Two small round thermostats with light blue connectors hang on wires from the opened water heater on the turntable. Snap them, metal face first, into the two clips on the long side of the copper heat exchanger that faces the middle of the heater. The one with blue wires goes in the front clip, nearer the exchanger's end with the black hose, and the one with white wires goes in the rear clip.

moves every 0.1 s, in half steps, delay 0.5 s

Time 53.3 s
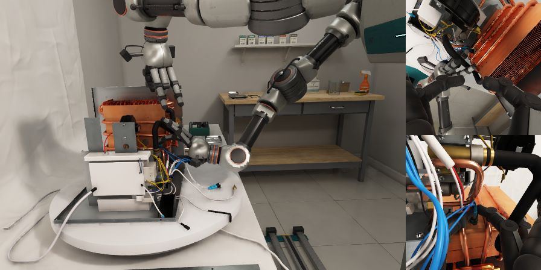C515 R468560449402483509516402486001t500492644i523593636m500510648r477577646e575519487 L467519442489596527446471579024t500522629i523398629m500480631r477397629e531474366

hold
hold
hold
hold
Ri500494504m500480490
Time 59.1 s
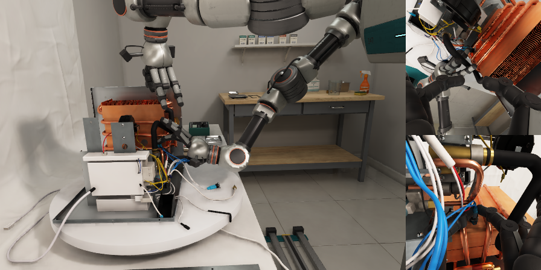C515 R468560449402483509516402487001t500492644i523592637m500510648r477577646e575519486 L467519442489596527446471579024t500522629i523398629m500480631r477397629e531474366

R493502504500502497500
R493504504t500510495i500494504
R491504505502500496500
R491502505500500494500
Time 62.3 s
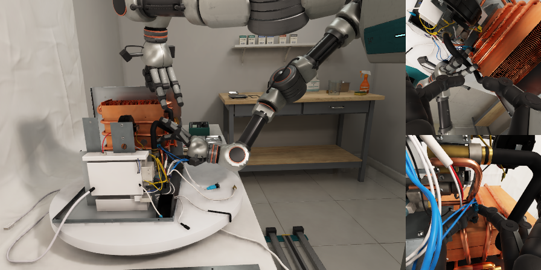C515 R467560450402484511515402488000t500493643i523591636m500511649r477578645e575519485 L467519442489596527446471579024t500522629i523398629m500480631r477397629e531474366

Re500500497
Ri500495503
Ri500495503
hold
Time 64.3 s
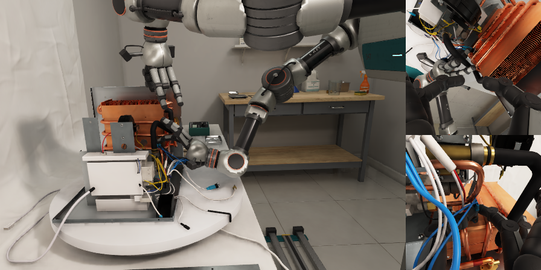C515 R467560450404478516520403487000t500494642i523591637m500512649r477578645e566519488 L467519442488596527446471579024t500522629i523398629m500480631r477397629e530480367

R493502498500508503500
R493502498500510503500
R493502498500512503500e524526466
R492504499500512503500t500505498m500477489
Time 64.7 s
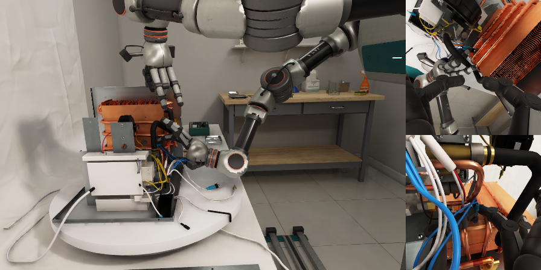C515 R467560450404478516520403487000t500494642i523591637m500512649r477578645e565519489 L467519442489596527446471579024t500522629i523398629m500480631r477397629e530480367

R492504499500510500500
hold
hold
R492504499500502500500
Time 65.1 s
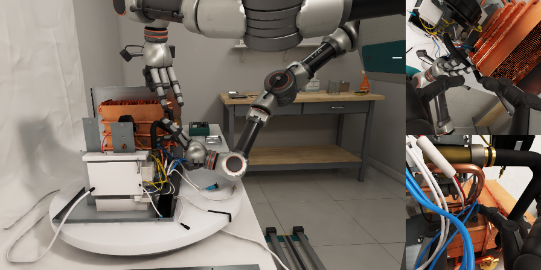C515 R467560449405476521522403487000t500494642i523591637m500512649r477578645e568522484 L467519442489596527446471579024t500522629i523398629m500480631r477397629e530480367

hold
hold
R493506501502500493500e498496515
R496504501501496486500e483488544
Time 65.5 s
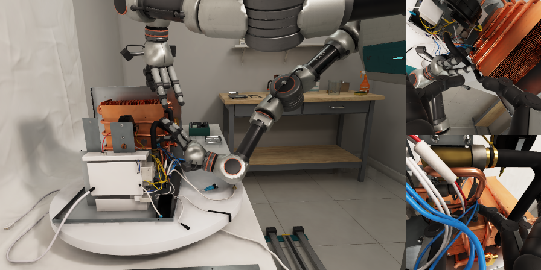C515 R467560449407475526522403486000t500494643i523592636m500512649r477578645e571525479 L468519442488596527446471579024t500522629i523398629m500480631r477397629e530480367

R497502503500496484500i500494504
R500500503501496486500i500494504
R498498501502498490500
hold
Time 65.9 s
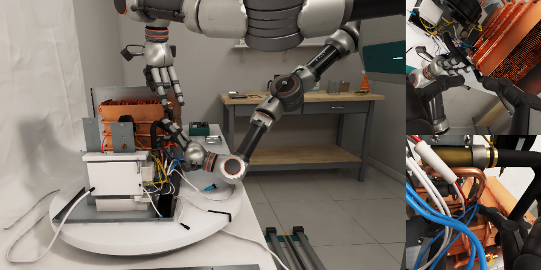C515 R467560449407475526522403486000t500494643i523593636m500512649r477578645e571526478 L468519442488596527446471579024t500522629i523398629m500480631r477397629e530480367

R496502501
hold
hold
R495502504e503506503
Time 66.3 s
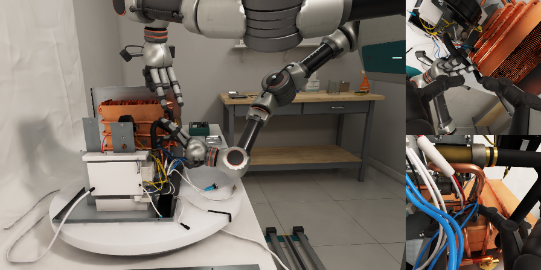C515 R467560450404484522513402487001t500493643i523595634m500511649r477578645e567522489 L467519442489596527446471579024t500522629i523398629m500480631r477397629e530480367

R494500505e505508506
R492500507e504506505
R494500508e504504502
Re503502503
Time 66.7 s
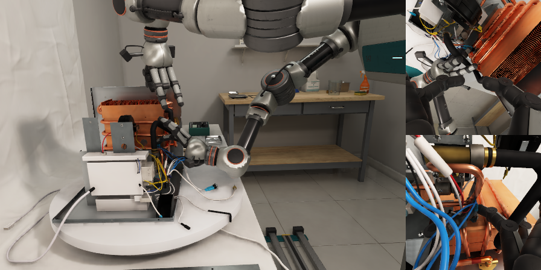C515 R467560449404485522512402487001t500492643i523595635m500511649r477578645e567522490 L467519442489596527446471579024t500522629i523398629m500480631r477397629e530480367

hold
hold
hold
R495502504
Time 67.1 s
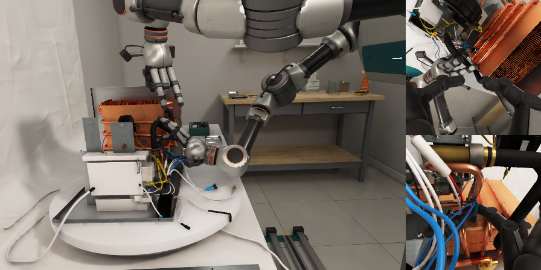C515 R467560450404485522512402487001t500492643i523595635m500511649r477578645e568523491 L467519442489596527446471579024t500522629i523398629m500480631r477397629e530480367

R496502501
R494500500
R493500501
hold
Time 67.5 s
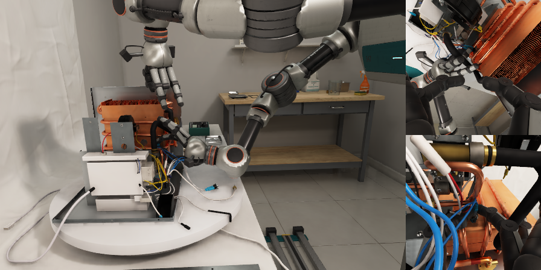C515 R467560450404485522512402487001t500492643i523595635m500511649r477578645e568523491 L467519442489596527446471579024t500522629i523398629m500480631r477397629e530480367

R494500502
hold
hold
R495502504
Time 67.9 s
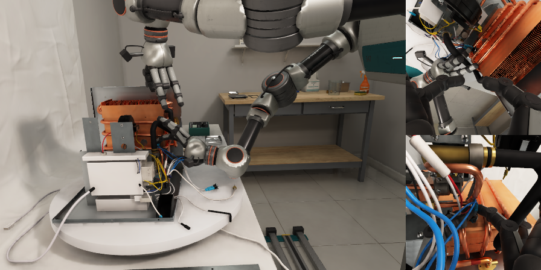C515 R467560450404485522512402487001t500492643i523595635m500511648r477578645e568523490 L467519442489596527446471579024t500522629i523398629m500480631r477397629e530480367

R495502507
R494502508
R495502510
hold
hold
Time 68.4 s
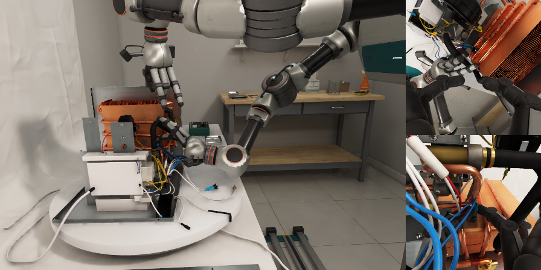C515 R466560449404485522512402487001t500492643i523594635m500511648r477578645e568523490 L467519442489596527446471579024t500522629i523398629m500480631r477397629e530480367

hold
hold
R497502503
R497502500
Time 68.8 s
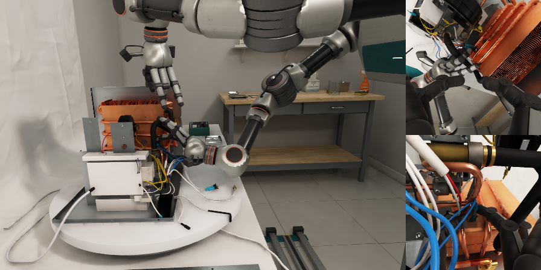C515 R466560450404485522512402486001t500492644i523595635m500510648r477578645e568523491 L467519441489596527446471579024t500522629i523398629m500480631r477397629e530480367

R500502497
R503502497
R504502499
R506502498
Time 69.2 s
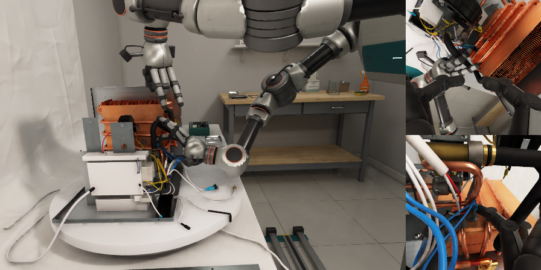C515 R466560450404485522512402487001t500491644i523595635m500510648r477578645e568523491 L467519441489596527446471579024t500522629i523398629m500480631r477397629e530480367

R507500499t500510496i500494504m500481491
R506502500
R503502503
R501502504i500494503
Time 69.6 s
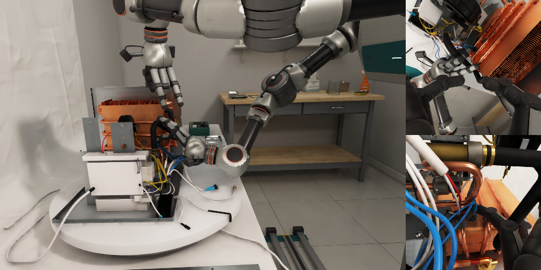C515 R467560450404485522512402487001t500491644i523594635m500510648r477578645e568523491 L467519442489596527446471579024t500522629i523398629m500480631r477397629e530480367

hold
hold
R498502504
Ri500497502
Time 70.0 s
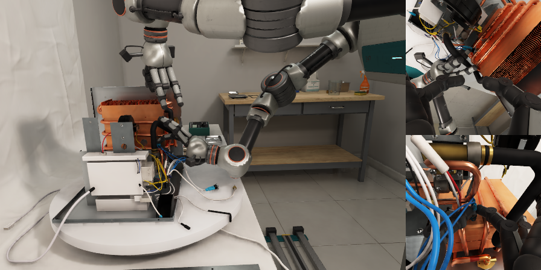C515 R468560450404486522512402487001t500491644i523591637m500510648r477578645e568523492 L467519442489596527446471579024t500522629i523398629m500480631r477397629e530480367

R497502505
R494502505
hold
R494502505
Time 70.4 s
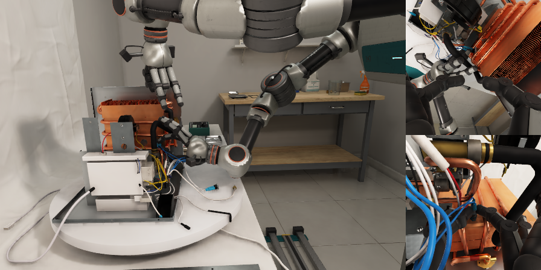C515 R468560450404485522512402486001t500491644i523590637m500510648r477578645e568523492 L467519442489596527446471579024t500522629i523398629m500480631r477397629e530480367

R491502505
R491502505
R491502505
R490502506
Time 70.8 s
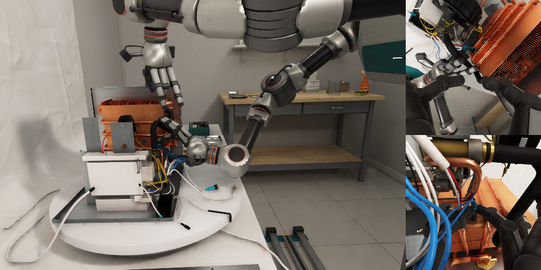C515 R468560450404485522512402486001t500491644i523591637m500510648r477578645e568523492 L467519442489596527446471579024t500522629i523398629m500480631r477397629e530480367

R490502506
R490502506
hold
R494502502502500499500i500496503m500484492
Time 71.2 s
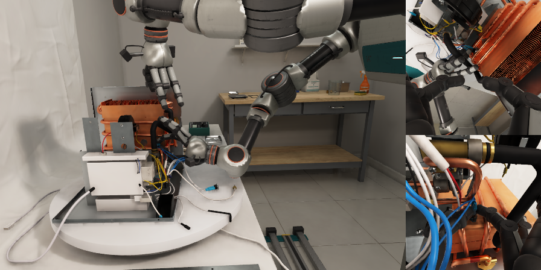C515 R467560450404485522512402486001t500491644i523591637m500510648r477578645e568523492 L467519442489596527446471579024t500522629i523398629m500480631r477397629e530480367

hold
hold
Rm500484492
R502502499i500494504
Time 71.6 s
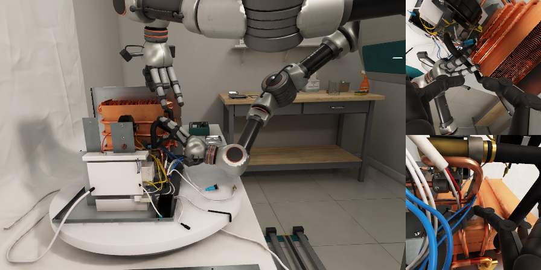C515 R466560451404485522512402486000t500493643i523593636m500505646r477578645e568523491 L467519442489596527446471579024t500522629i523398629m500480631r477397629e530480367

R509500498
R516498497502498499500t500502500i500493504m500492497r500498501
R519498497t500499500i500495503m500496498r500503498
R520496499500498497500t500499500i500499501m500497498r500506497
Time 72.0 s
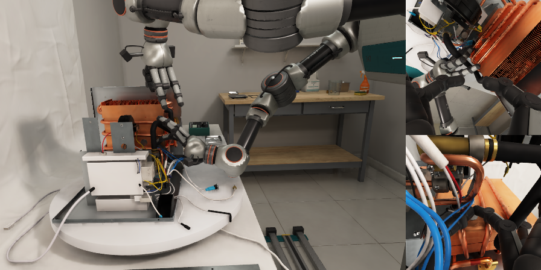C515 R466560451404485522512402486000t500493643i523594635m500505646r477578645e568523492 L467519442489596527446471579024t500522629i523398629m500480631r477397629e530480367

R524492500499498496500t500497500i500505498m500501499r500513493
R528490499499498496500t500495500i500512492m500506500r500514492
R533488501497498497500t500491500i500510493m500510500r500513491e495490534
R538488504496500495500t500494501i500509493m500507501r500513491e496490535
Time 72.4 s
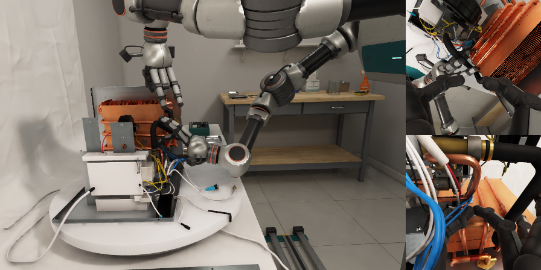C515 R469560451403485521512402486000t500492644i523589638m500506647r477577646e568523494 L467519442489596527446471579024t500522629i523398629m500480631r477397629e530480367

R543490507496504493500t500493501m500508501r500511492e502496533
R548490509496506493500m500505500
R552490514496506493500t500495500m500505500
R554492519498506491500t500496500r500501499
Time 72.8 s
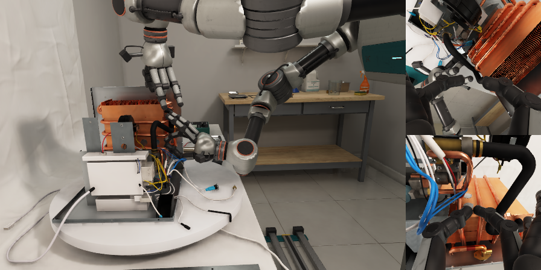C515 R475558450403489519509401487002t500489644i523596635m500508646r477590639e568522500 L467519442489596527446471579024t500522629i523398629m500480631r477397629e530480367

R555492527495506491500t500496500m500504500e511502540
R542494521496506493500e509500529
R519498510
hold
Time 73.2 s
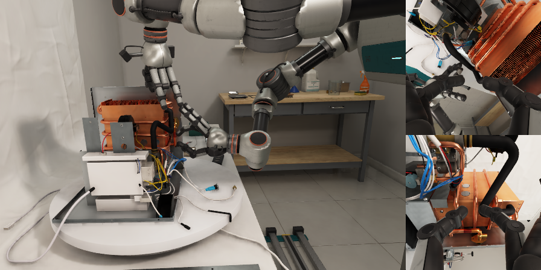C515 R485556452403495522503401490017t500482645i523602629m500517647r477602630e568521508 L467519442489596527446471579024t500522629i523398629m500480631r477397629e530480367

hold
hold
Rt500497501i500499501m500502501
Rt500485504i500492506m500515503
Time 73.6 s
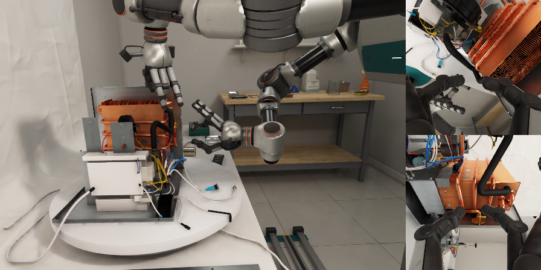C515 R495554457403502525496400493025t500478645i523602629m500521647r477601630e570521517 L467519442489596527446471579024t500522629i523398629m500480631r477397629e530480367

Rt500469505i500482513m500529504
Rt500455501i500476515m500544500
Rt500458497i500479512m500540497
Rt500472495
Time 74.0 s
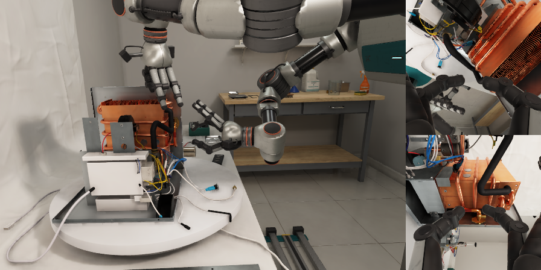C515 R495554457403502526496400493026t500477645i523602629m500521647r477601630e570522517 L467519442489596527446471579024t500522629i523398629m500480631r477397629e530480367

Rt500484495
Rt500494497
Rm500501499
R515504502497492497500t500504499i500494500m500495499 L510504502497504505500
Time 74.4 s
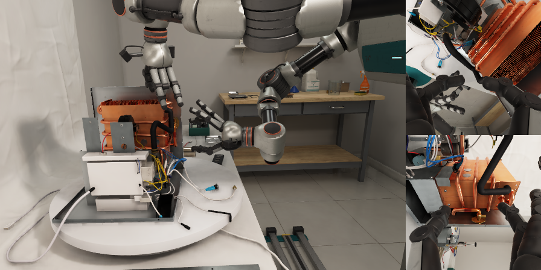C515 R495554457403502526496400493092t500445650i523584642m500555651r477601630e570522517 L467519442489596527446471579024t500522629i523398629m500480631r477397629e530480367

R542510509495480494500t500510500i500488500m500489500 L531512505489510515500
R561514513492470491500t500511499i500489499m500489499e519486574 L543520507483514523500
R567514516492468491500t500510499i500490499m500489499e520478578 L546524507481516524500
R566514515492468491500t500508499i500489499m500489499e523478575 L542526506481516524500
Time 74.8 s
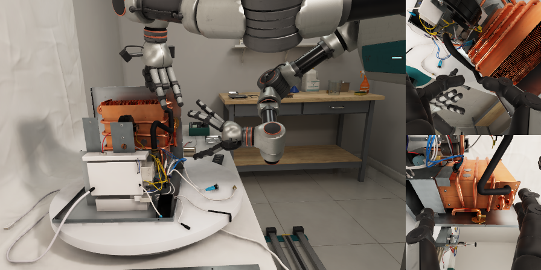C515 R495554457403502526496400493126t500425646i523575647m500574647r477601630e570522517 L467519442489596527446471579024t500522629i523398629m500480631r477397629e530480367

R564516513491466489500t500506500i500488500m500488500e526476573 L532530504481514524500
R563518511491466489500t500506500i500488500m500487500e536482572 L525536502481514524500
R563518511492468491500t500506500i500487501m500487501e549490571 L521540500481516524500
R550512509493474492500t500508499i500488500m500487500e539492554 L518550500480516523500
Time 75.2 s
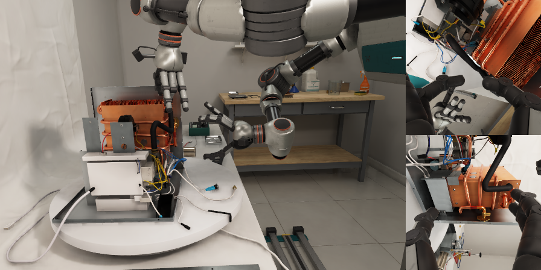C515 R505557458401508509492400496109t500435645i523563647m500562647r477601630e573520527 L474523443478596520456472586024t500522629i523398629m500480631r477397629e530482363

R524506506t500508500i500488500m500488500 L517562498480514523500
R504502502t500509500i500488500m500488500 L513572494483514523500
Rt500510500i500488500m500488500 L508574493483514523500
Rt500511500i500488500m500488500 L498568494486512517500
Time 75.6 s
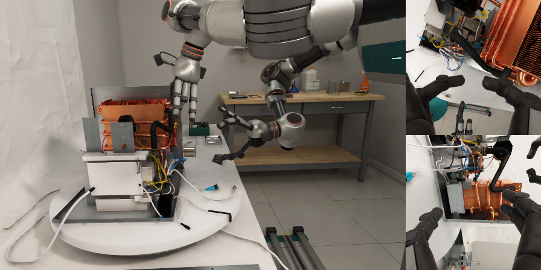C515 R519560460402515485485401499088t500442645i523549646m500548646r477601630e579516543 L480530443461592510472478593024t500522629i523398629m500480631r477397629e530484360

Rt500510500i500488500m500488500 L484558500
Rt500511500i500495500m500495500 L474546501
Rt500512500i500495500m500495500 L469536501
Rt500512500i500496500 L474524501
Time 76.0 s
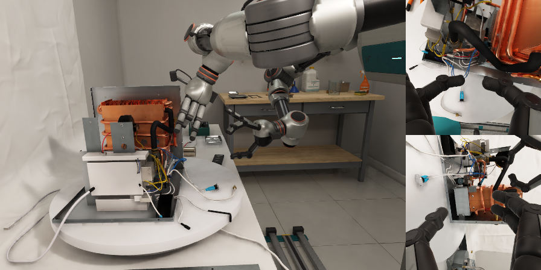C515 R524561461404517476482402500065t500451645i523535647m500534647r477601630e584515549 L483544442446584502486488598024t500522629i523398629m500480631r477397629e531488359

Rt500512500 L489510499
Rt500503500i500499500
Rt500504499i500495499m500496499r500500499
Rt500503500i500499500m500499500r500501499
